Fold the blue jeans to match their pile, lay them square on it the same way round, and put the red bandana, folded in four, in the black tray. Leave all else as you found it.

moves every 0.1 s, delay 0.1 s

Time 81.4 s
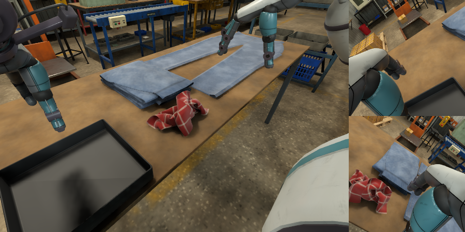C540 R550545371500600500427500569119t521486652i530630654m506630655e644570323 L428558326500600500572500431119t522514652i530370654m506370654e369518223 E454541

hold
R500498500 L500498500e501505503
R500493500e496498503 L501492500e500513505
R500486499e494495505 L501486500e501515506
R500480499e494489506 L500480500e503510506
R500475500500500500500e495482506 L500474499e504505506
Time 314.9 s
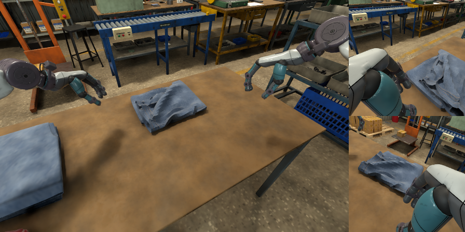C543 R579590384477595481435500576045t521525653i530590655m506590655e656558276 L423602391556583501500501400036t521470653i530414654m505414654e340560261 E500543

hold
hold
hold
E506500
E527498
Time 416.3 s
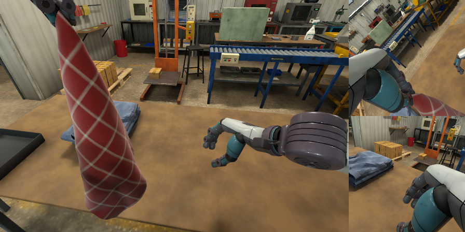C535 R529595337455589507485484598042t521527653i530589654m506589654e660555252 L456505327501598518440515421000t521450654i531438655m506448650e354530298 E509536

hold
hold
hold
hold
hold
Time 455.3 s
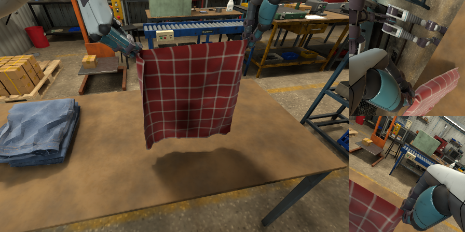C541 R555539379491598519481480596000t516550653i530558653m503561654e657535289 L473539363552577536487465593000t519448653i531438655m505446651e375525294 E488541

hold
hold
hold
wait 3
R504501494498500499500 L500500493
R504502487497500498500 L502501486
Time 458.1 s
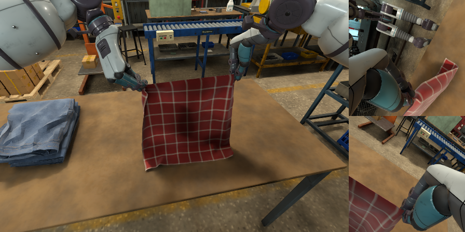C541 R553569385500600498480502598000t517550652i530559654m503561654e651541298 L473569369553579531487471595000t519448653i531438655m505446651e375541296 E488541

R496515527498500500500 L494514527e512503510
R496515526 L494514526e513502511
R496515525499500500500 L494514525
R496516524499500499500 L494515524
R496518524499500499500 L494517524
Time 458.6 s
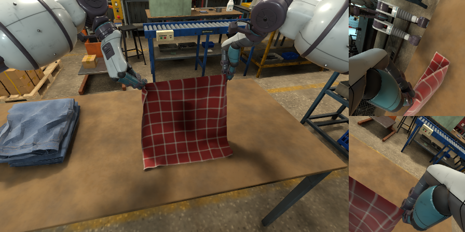C541 R550576398501600495480505598000t517550652i530559654m503561654e644544305 L470576382553579531487471595000t519448653i531438655m505446651e381542301 E488541

R496519524499500500500 L494518524
R497520524499501500500 L495519523
R497520523499501500500 L495519522e514503509
R497521522499500499500 L495520522e515502509
R497521522499500499500 L494520522
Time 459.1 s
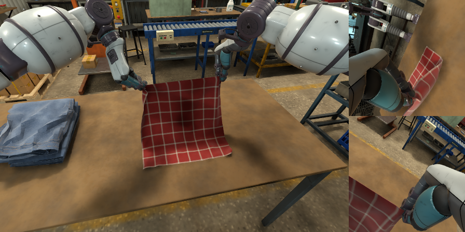C541 R548584409501600492481508598000t517550652i530559654m503561654e637547312 L468585393553579531487471595000t519448653i531438655m505446651e389546306 E488541

R497522522 L495521522
R497523522499501500500 L495521522
R497522522e487505510 L495520521
R498522521500500500500 L495521521
R497522520 L495521521
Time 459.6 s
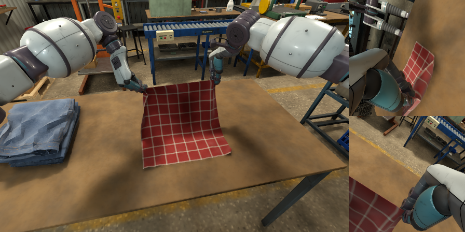C541 R546595420502599489481511598000t517550652i530559654m503561654e630551319 L465595404553579531487471595000t519448653i531438655m505446651e398549311 E488541

R497523520 L496521520
R498522519 L495520519
R498520518 L496519518
R499518513 L496516514
R499513510 L497511510
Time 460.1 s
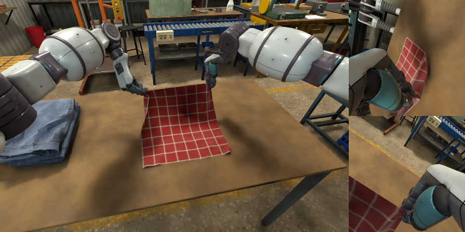C541 R544605430502599489481511597000t517550652i530559654m503561654e623555323 L463605414553579531487471595000t519448653i531438655m505446651e411552316 E488541

R501507505 L498506506
R501503502
L499501500
hold
hold
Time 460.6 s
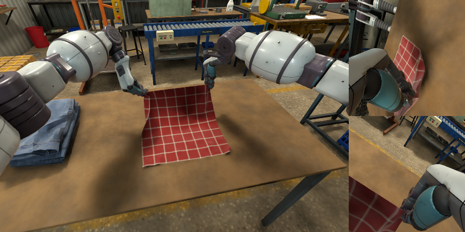C541 R543608433502599490480510598000t517550652i530559654m503561654e621556325 L463608417553579532487471595000t519448653i531438655m505446651e415553318 E488541

hold
hold
R502500495501500500500 L500499496
R504498490502500500500 L501497491e482497494
R505496483503500500500e518497488 L503495484501500501500
R507495479503501501500e521495486 L504493479
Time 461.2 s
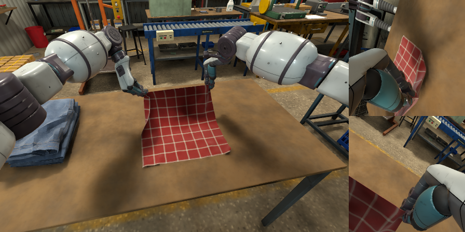C541 R544607431502600491480509598000t517550652i530559654m503561654e623556323 L464608415553579532487471595000t519448653i531438655m505446651e412552316 E488541

R507495476503501501500 L506493476501500500500
R507496474504500501500 L506495475501500500500
R507497474504500501500 L506497474501500500500
R507499473504500501500 L505498474501500500500
R507501472505500501500 L505499473
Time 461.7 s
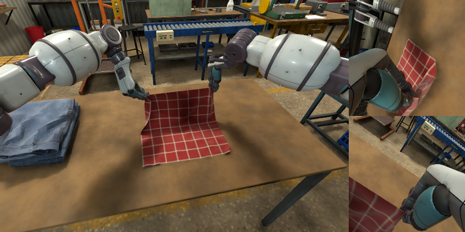C541 R546604420501600498481502598000t517550652i530559654m503561654e634554315 L467604404551579534487468594000t519448653i531438655m505446651e397553310 E488541

R507502472506500501500 L504500473e477504485
R507503472506500502500 L504502473500500499500e478503486
R507505472507500502500 L505503473e479504485
R507506471507500502500 L505504473500500500500e481505486
R507506472507500501500 L505504474e483504487
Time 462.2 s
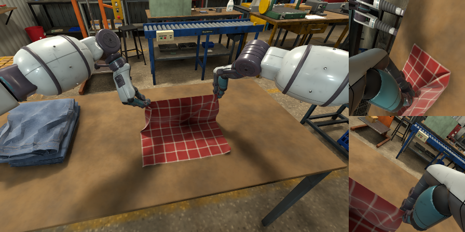C541 R549605407498600510481490598000t517550652i530559654m503561654e645555303 L469605391551578535487467593000t519448653i531438655m505446651e385555303 E488541

R506507472507500501500 L504505474500500500500e483504487
R506508473507500502500 L504506474501500500500e484505487
R506510474508500502500 L504508475e485506487
R506511474509500502500 L504509476501500500500e486506487
R506515474509500502500 L504513476501501500500e487506488
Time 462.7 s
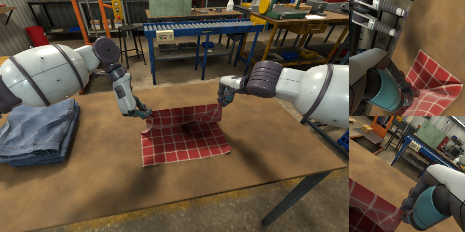C541 R552607394496597523481477595000t517550653i530558654m503561654e655555291 L472607378551578537487465593000t519448653i531438655m505446651e377557296 E488541

R506516475509500502500 L504514476501500500500
R506519475508500502500 L504517477501500500500
R505519476508500502500 L503518478502500500500
R505520477509500502500 L503518479
R505520478509500502500 L503519480501500500500
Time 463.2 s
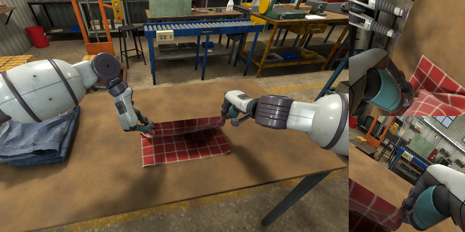C541 R554614383493593537482462591000t517550653i530558653m503561653e661557280 L474615367551577539487462592000t519448653i531438655m505446651e371561290 E488541

R505521479508500502500 L503519481e492507490
R504522480507500502500 L503520482501500500500
R504523481507500502500 L502521482
R504525481508499502500 L502523482
R504525482508499502500 L502522484501500500500
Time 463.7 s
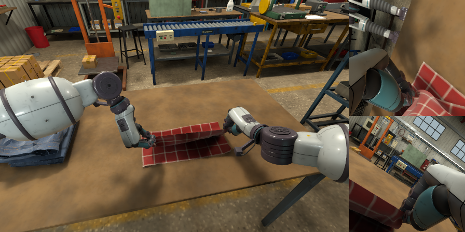C541 R556624373491586550484449585000t517550653i530558653m503561653e664559273 L476624357551576540487460591000t519448653i531438655m505446651e367566285 E488541

R504525483507500502500 L503523486
R503524485507500501500e499508499 L502522487e497507494
R502523487507500501500 L501521489
R502519491506500501500 L500517492
R501515493504500501500 L500514494
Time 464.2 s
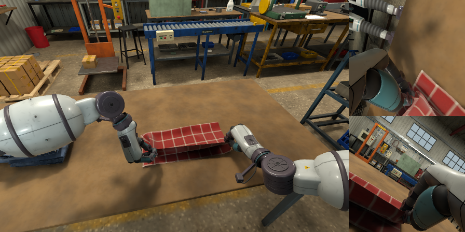C541 R557635366489579561485438577000t517550653i530558653m503561653e664562270 L477635351551575541487459590000t519448653i531438655m505446651e366571282 E488541

R501508496 L500507497
hold
hold
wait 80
R500498503499500500500 L499497503
R499494506497500500500 L499493506
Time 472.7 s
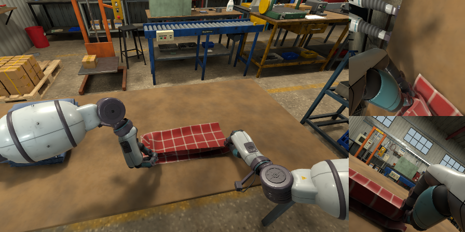C541 R558639365488576563486436575000t517550653i530558653m503561653e664565270 L477639349551575541487459590000t519448653i531438655m505446651e366573281 E488541

R499488511495499500500 L498489511
R498484514494499499500 L497486514
R497482517493500499500 L497483517
R496482518492500499500 L496483517e505489509
R497482519492500499500 L497483518
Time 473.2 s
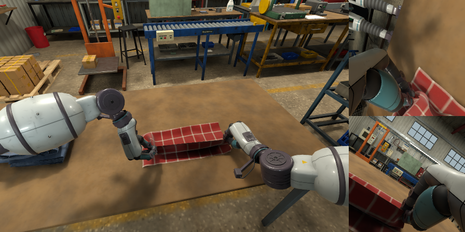C541 R557633370489581557484442580000t517550653i530558653m503561653e664562272 L476633355551575541488459590000t519448653i531438655m505446651e367571283 E488541

R497482519492499499500 L496483519
R496482520493499499500 L496483519
R496481522493500499500 L495483520
R495481523493500499500 L495483523499500501500
R495479525492500499500 L495482525e510488513
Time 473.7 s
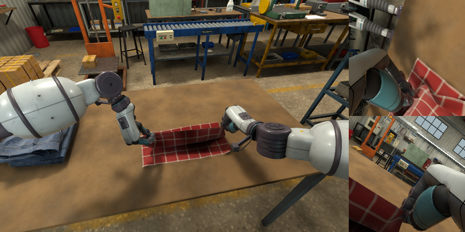C541 R555625380491588546483453587000t517550653i530558653m503561653e662560277 L475624364551575541487460591000t519448653i531438655m505446651e370566288 E488541

R496479527492500498500e491493520 L495480527499500500500e511487513
R495480528493500499500e489493522 L495481527499499500500e511489512
R495482527493500499500 L495482525e512489513
R496484524493500499500 L495485523499500500500
R496485520493500498500 L496487519
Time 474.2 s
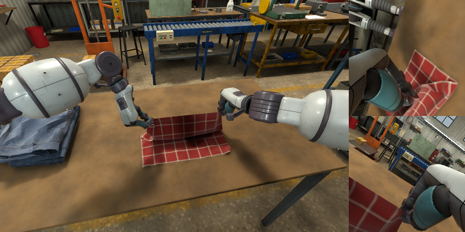C541 R552615393493594534482465592000t517550653i530558654m503561653e657558287 L472615377551577539487462592000t519448653i531438655m505446651e376561295 E488541

R497489516494500499500 L496490515
R498494509 L498495508500499500500
R500500501500500500500 L499499501
R502506493504500500500 L501506493
R503512487507500501500 L502511488502500501500
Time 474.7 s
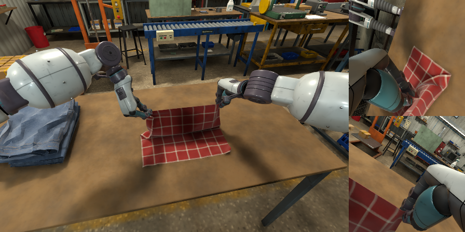C541 R551611399494596527481472594000t517550653i530559654m503561654e654557292 L471611383552577538487463592000t519448653i531438655m505446651e380559298 E488541

R504518481508500502500 L503517483
R505521478508500502500 L504520479e488508488
R505523476508500502500 L504523477501500500500e487509487
R505524475508500502500 L503524477e488510487
R505524477508500501500 L504522477501500500500
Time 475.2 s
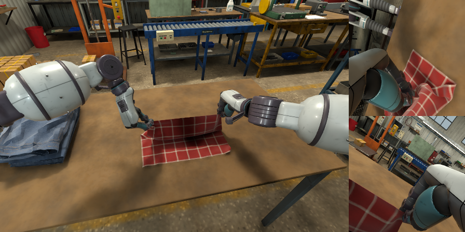C541 R553619391492592539482460590000t517550653i530558654m503561654e658560284 L473619375551576540488461591000t519448653i531438655m505446651e375563293 E488541

R505522479509500501500 L504520479501500500500
R504521480508500502500 L504520480
R504520480508500502500 L503519481
R504520481508500501500 L503518482
R504520481508500501500 L503518481e494506492
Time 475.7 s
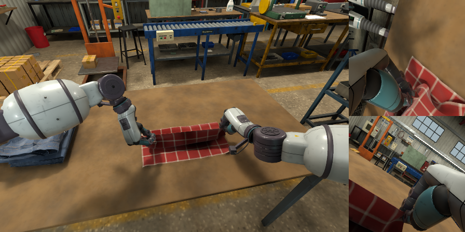C541 R555630380489585552484447583000t517550653i530558653m503561653e661563277 L475630365551576541488459590000t519448653i531438655m505446651e371569288 E488541

R504519483507500501500 L503517483
R504517484506500502500 L503515484
R503514487505500501500 L502513487
R503510490504500501500 L501510490
R501506495 L500505495
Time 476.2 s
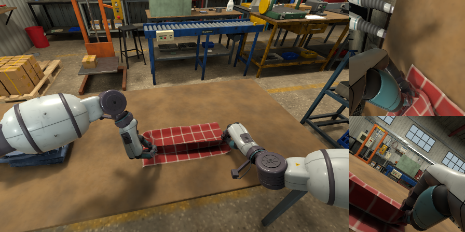C541 R556638372488578561485437577000t517550653i530558653m503561653e663567273 L476638357551576541488459591000t519448653i531438655m505446651e369572284 E488541

hold
hold
hold
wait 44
R501500499
R501499499t508528488i499485493m503493496 L499500499t506472487i498517492m501501499
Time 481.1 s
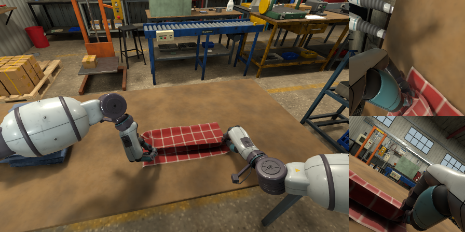C541 R556640371487577563486436575000t517550653i530558653m503561653e663568272 L477639356551576541488460591000t519448653i531438655m505446651e368573284 E488541

R501499499t506508496i500503499m502505499 Lt503494496i499502497m500489502
R501499499t505490500i501518501m502515500 L499500498t501513500i498486501m500478504
Rt506486501i502519502m501516501 Lt501518501i494483500m499483503
R501499499t505485501i501519500m501515501 L499500498t501522502i496483499m500488502
Rt501492501i500509500m501507501 Lt500510501i498491499m500492501
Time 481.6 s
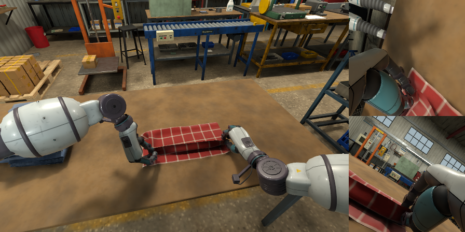C541 R557639370487577563486436575009t521543652i530572654m505573653e663567272 L476639355551576541488459591006t521455652i531428655m505429654e368573283 E488541

R500499499t500499500i500502499m500502500 L500500499t500502500i499497500
R500500499i500498500
Li500502500
Li500501500
hold
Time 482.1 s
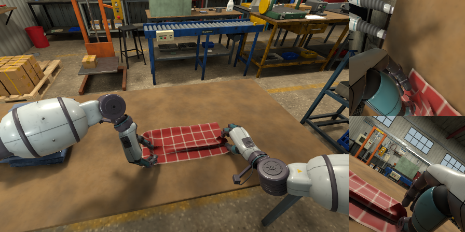C541 R557639370487577563486436575022t522537653i530579654m506580654e663567271 L476639355551576541488459591022t521464653i530420654m505421654e368573283 E488541

hold
R503497497499499499500 L498496495
R508494493498499499500 L495492490
R513490491496500499500 L490487486
R515487491493500499500 L487485485500499500500
R515484495491502500500 L485482489498494501500e485487488
R515482498490504502500 L484480494495488502500e487484490
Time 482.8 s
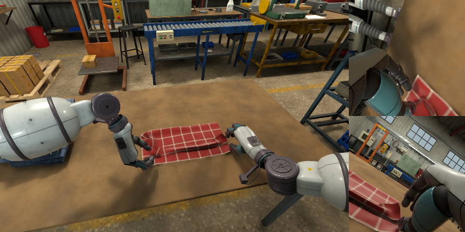C541 R561636367488580558484440579022t522537653i530579654m506580654e666560267 L473635350551576541487459590022t521464653i530420654m505421654e363571279 E488541

R515482501490505502500 L484478497493485502500e489484492
R514481503490504502500 L484479498493485502500
R512482502489504503500 L485480498493486502500
R512481503490505503500 L486481498493485502500
R510482503491504503500 L489483499493485502500
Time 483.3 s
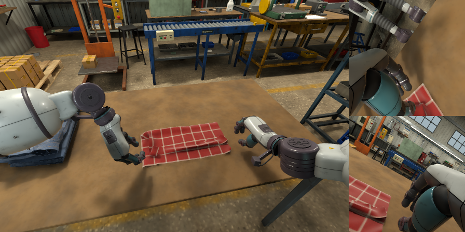C541 R569627366488589544492455589022t522537653i530579654m506580654e669550262 L464625348538581544467467589022t521464653i530420654m505421654e357564274 E488541

R509484503493504504500 L490485501492486501500
R509485503494504504500 L491486502491486500500
R509486503494504504500 L491486503491486500500e497490498
R509486503494504504500 L491487503492486500500
R509486503495504504500 L491486504492486500500
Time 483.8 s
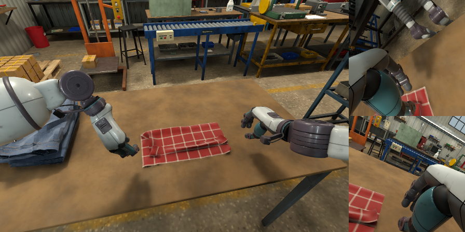C541 R573619367485593533501466594022t522537653i530579654m506580654e671545258 L458617348525588540445479581022t521464653i530420654m505421654e355560272 E488541

R509488504495504504500 L491489505491485500500
R508487505494504504500 L492488507492486500500
R508488504494504504500 L493489507492486500500
R507488504495504504500 L493489508492486500500
R506489504495504504500 L493491509491485500500e500492502
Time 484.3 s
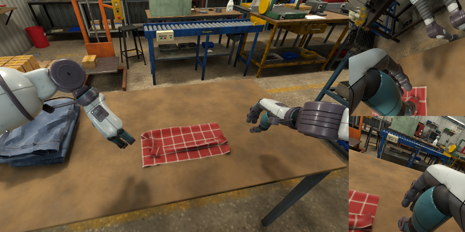C541 R577613369480595525510476597022t522537653i530579654m506580654e671542256 L454611350516593532427490567022t521464653i530420654m505421654e354557272 E488541

R505489504494504504500 L494492509492486500500
R505490505494504504500 L496493510492487500500
R504491505495503504500 L497494509493488500500
R502494504496502503500 L498496508494490500500
R502495503497502502500 L499498505496492500500
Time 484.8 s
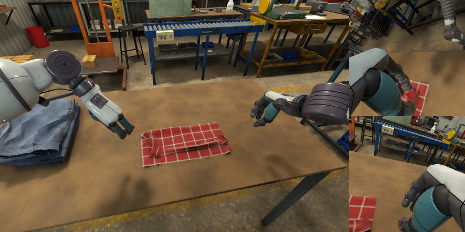C541 R580608370475595518518487598022t522537653i530579654m506580654e672541256 L451607354510597521412498548022t521464653i530420654m505421654e355554273 E488541

L499499503
hold
L499500500500500500500
hold
hold
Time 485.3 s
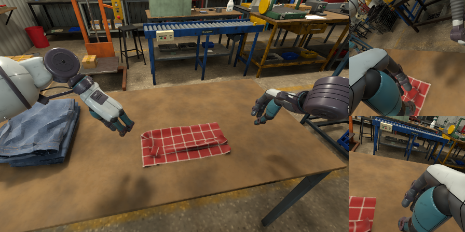C541 R580606371473595516520490597022t522537653i530579654m506580654e671541257 L450606355508598518409500542022t521464653i530420654m505421654e355554274 E488541

L504501501500497501500t500504500i500496500m500495500
L508501501499494502500t500506500i500494500m500493500
L513502501498491503500
L516504501498488504500e504492507
L518506502498486504500
L519506503497485504500
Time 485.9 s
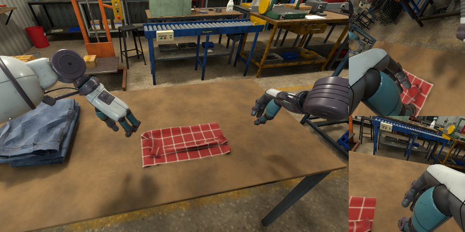C541 R580606371473595516520490598022t522537653i530579654m506580654e671541256 L454608356502599516405497531034t521469653i530415654m505415655e357552276 E488541

L519508503497484504500
L519509503497484505500
L518510503498484505500
L518511503498484505500e510493512
L518512504498484504500e511492513
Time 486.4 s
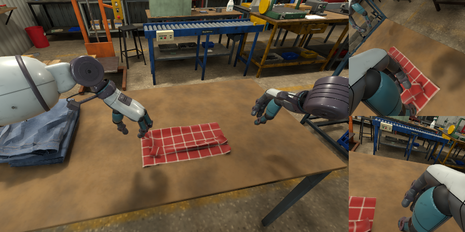C541 R580606371473595516520489598022t522537653i530579654m506580654e671541256 L463612357490599510401490504034t521469653i530414654m505414655e361549281 E488541

L518512504498485504500
L517513504497485505500
L518513504497485505500
L518514505497484504500
L519516506498484503500
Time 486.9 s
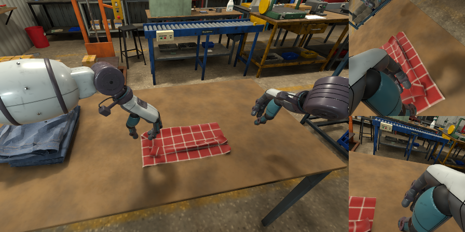C541 R580606371473595516520489597022t522537653i530579654m506580654e671541256 L472618359480598500404481478034t521469653i530414654m505414655e368546289 E488541

L519518508497484503500e519500517
L518519508497484503500
L515521508497484503500
L512524506497485503500
L506525504498489502500
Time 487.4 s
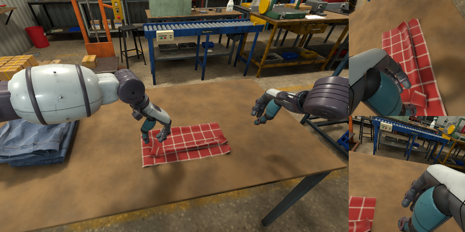C541 R580606371473595516520490597022t522537653i530579654m506580654e671541256 L481627362476596488416473453034t521469653i530414654m505414655e377547298 E488541

L502525501499494501500e506509504
L498523500
L497518500
L498510499
L499504499
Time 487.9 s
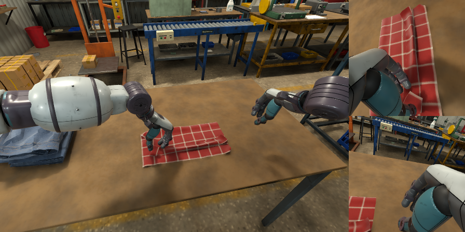C541 R580606371473595516520489597022t522537653i530579654m506580654e671541256 L482639363476595483422470445034t521469653i530414654m505414655e381552300 E488541

hold
L500500500
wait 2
Lt500499500i500501500m500502500
Lt500495500i500504500m500505500
hold
Li500504500m500505500
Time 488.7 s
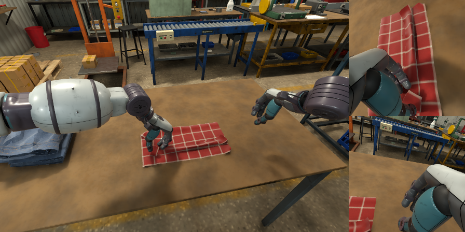C541 R580606371473595516520489597022t522537653i530579654m506580654e671541256 L482640363476596483422471445032t521468653i530416654m505416655e381553299 E488541

Lt500497500i500504500m500505500
Lt500497500i500504500m500505500
Li500504500m500505500
Lt500497500i500504500m500505500
Lt500497500i500504500m500505500
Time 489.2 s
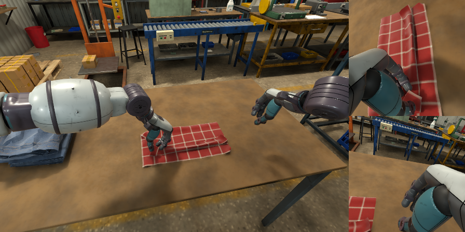C541 R580606371473595516520489597022t522537653i530579654m506580654e671541256 L482640363476596483422471445019t522463653i530422654m505424655e381553299 E488541

Lt500497500i500504500m500506500
Lt500496500i500504500m500506500
Li500504500m500506500
Lt500496500i500505500m500505500
Lt500496500i500505500
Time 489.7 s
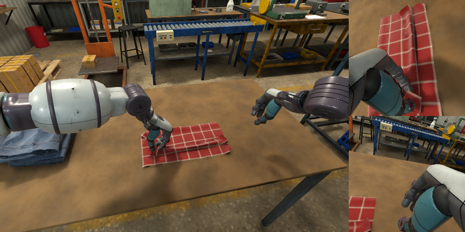C541 R580606371473595516520489598022t522537653i530579654m506580654e671541256 L482640363476596483422471445007t522458653i530428655m505432655e381553299 E488541

Lt499496500i500505500
Lt499496500i500505500m500502500
Lt500496500i500505500m500504500
Lt500496500i500505499
Lt500495500i500505499
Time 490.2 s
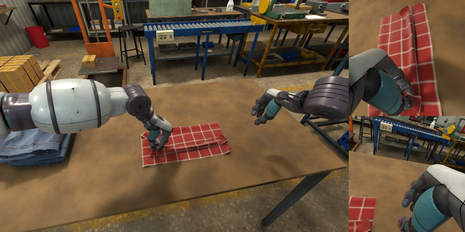C541 R580606371473595516520489597022t522537653i530579654m506580654e671541256 L482640363476596483422471445000t521453653i530435655m505437655e381553299 E488541

Lt500494500
Lt501491497i500506498m501504498
Lt502477491i499517493m501509495
Lt504464483i498526488m502513492
Lt504462481i498527487m502513492
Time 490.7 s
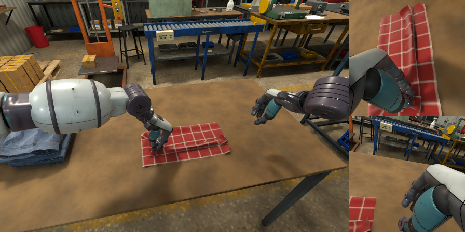C541 R580606371473595516520489597022t522537653i530579654m506580654e671541256 L482640363476596483422471445000t522451654i530436655m506439655e381553299 E488541

Lt505463482m501512493
hold
hold
hold
hold
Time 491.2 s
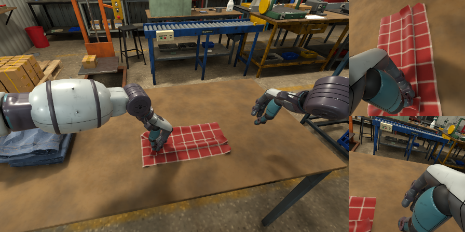C541 R580606371473595516520489597022t522537653i530579654m506580654e671541256 L482640363476596483422471445000t520449653i530439654m504440654e381553299 E488541

hold
hold
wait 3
L500499499500503501500
L500497497501506502500
L501495496501510502500
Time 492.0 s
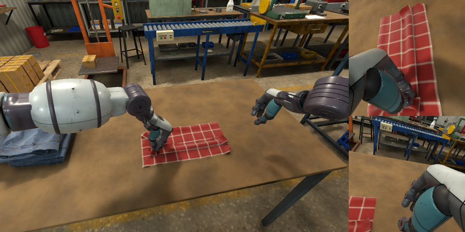C541 R580606371473595516520489597022t522537653i530579654m506580654e671541256 L482640363475595483421470446000t520449653i530439654m504440654e381553300 E488541

L501494495501514503500
L501493494501516503500
L500494493502517503500t507465483e503491503
L500493494502517503500
L500493494501518504500
